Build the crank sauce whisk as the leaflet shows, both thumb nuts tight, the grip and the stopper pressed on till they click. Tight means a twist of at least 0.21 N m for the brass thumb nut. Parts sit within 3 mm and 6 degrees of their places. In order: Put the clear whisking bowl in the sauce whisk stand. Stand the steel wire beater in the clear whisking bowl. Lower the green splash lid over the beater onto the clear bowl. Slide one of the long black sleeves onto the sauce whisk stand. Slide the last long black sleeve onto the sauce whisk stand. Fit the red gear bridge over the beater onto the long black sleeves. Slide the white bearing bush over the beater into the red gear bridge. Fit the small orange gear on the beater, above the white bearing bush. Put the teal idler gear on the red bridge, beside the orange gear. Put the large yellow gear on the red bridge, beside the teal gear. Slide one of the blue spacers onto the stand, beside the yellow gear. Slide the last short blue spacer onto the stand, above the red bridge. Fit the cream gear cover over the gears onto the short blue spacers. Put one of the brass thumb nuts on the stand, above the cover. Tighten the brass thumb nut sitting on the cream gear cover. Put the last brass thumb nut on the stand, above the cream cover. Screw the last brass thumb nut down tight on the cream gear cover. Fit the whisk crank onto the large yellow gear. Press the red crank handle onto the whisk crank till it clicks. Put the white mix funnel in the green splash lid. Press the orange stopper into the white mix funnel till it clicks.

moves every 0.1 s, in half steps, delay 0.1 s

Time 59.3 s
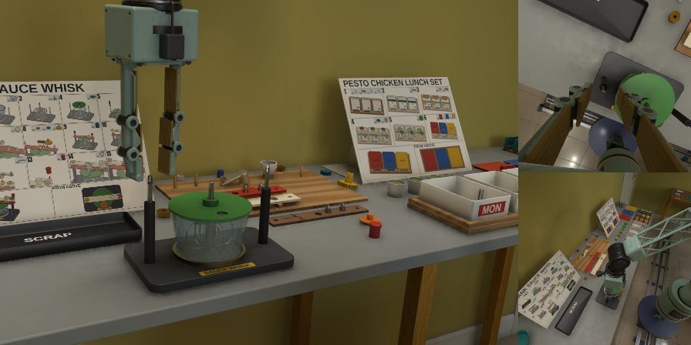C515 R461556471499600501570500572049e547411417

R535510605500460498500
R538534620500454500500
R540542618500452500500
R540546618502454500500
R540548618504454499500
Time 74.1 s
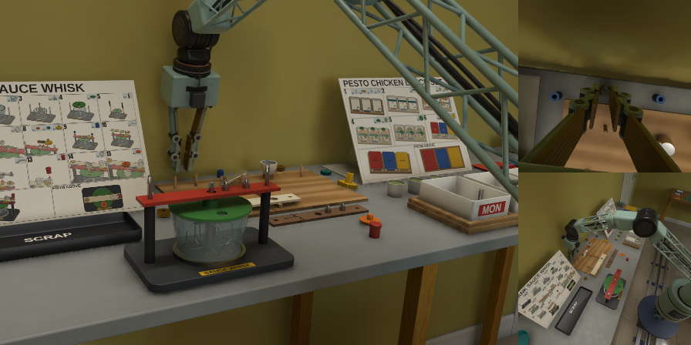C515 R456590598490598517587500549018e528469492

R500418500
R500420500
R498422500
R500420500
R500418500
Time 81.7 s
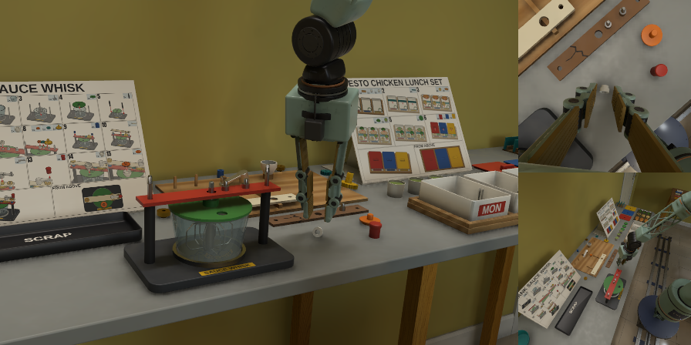C515 R535589517507598520594500466031e567412440

R500500500
R500504502
R500516500
R500530498
R500538498
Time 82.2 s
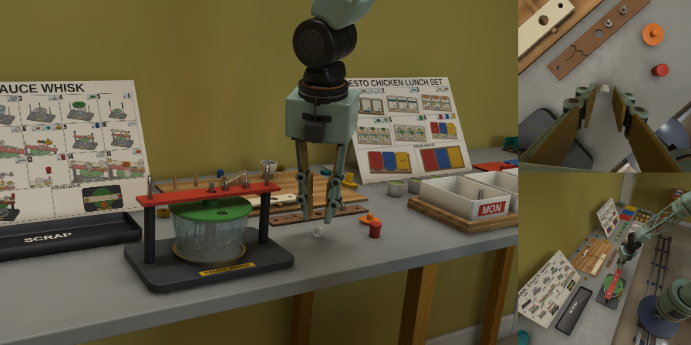C515 R535591516507598520594500467031e567412441

R500540498500502500500
R500532498
R501522498
hold
R500502500
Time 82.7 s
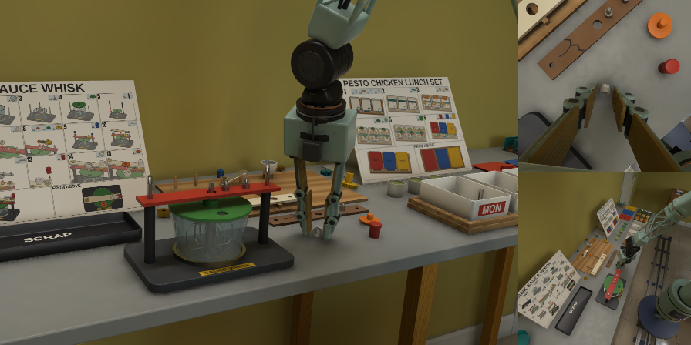C515 R535599516507598520594500466031e563416447

hold
hold
R500500500500500500470
hold
hold
hold
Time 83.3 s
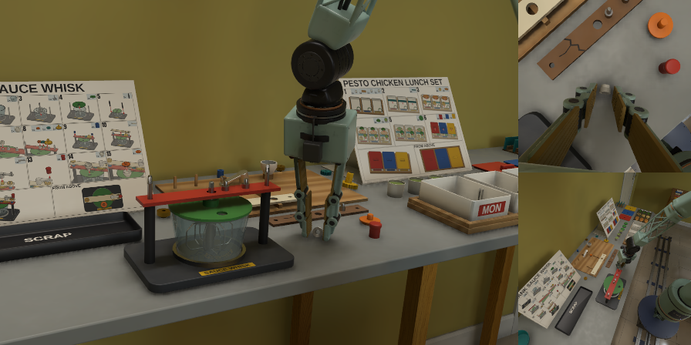C515 R535599516507598520594500466029e563416447

hold
hold
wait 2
R500476500
R500448500
R500422500
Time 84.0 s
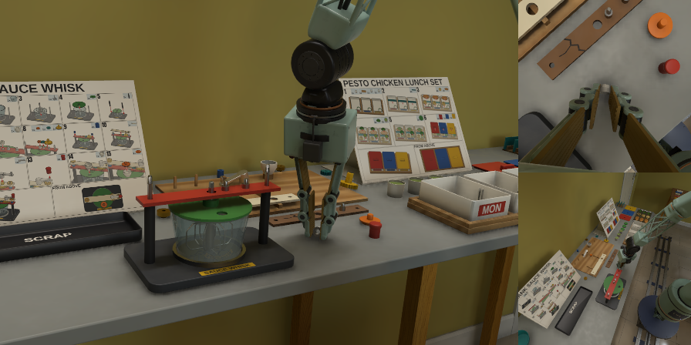C515 R535596516507598520594500466018e565414443

R500418502496500501500
R503426503486500503500
R503444505475500508500
R502472510462500514500
R502492510452500516500
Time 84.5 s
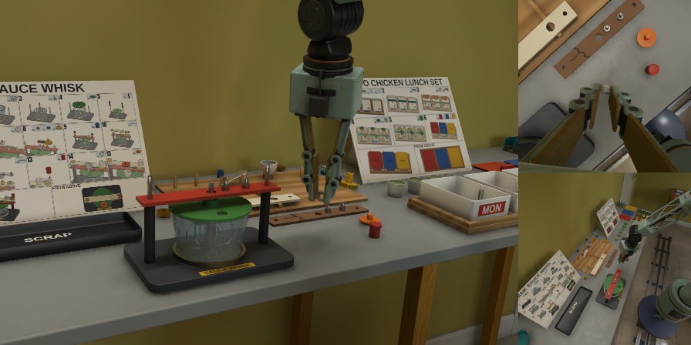C515 R536579516504599513594500466018e573409436

R501504512445500520500
R501506512440500523500
R503506514438500524500
R503508514440500523500
R505510511444502522500
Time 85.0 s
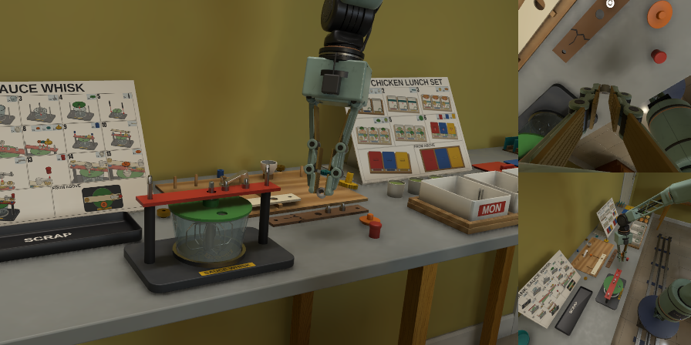C515 R536577519489594468594499466018e576421462

R504526509453502520500
R504546507463502516500
R501564504477500508500
R500570500
R500566498
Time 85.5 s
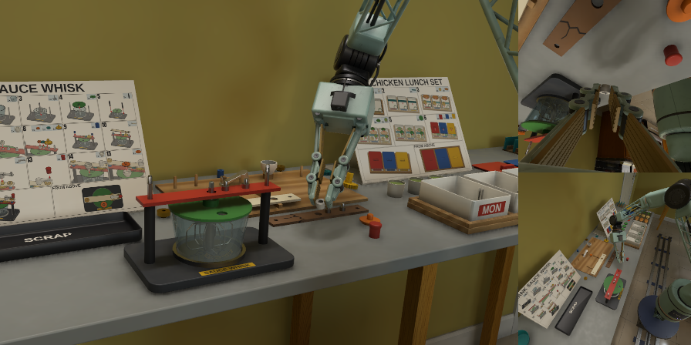C515 R537585521477574437594500466018e577442490

R502556500
R500542502
R500526502
R500514500
hold
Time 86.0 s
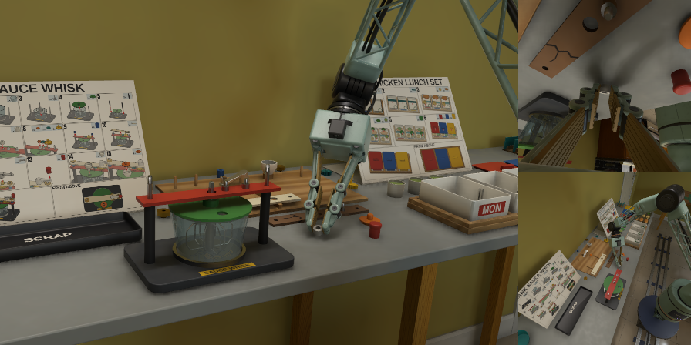C515 R537598521477574437594500466018e576449497

hold
R500504500500500500512
hold
hold
hold
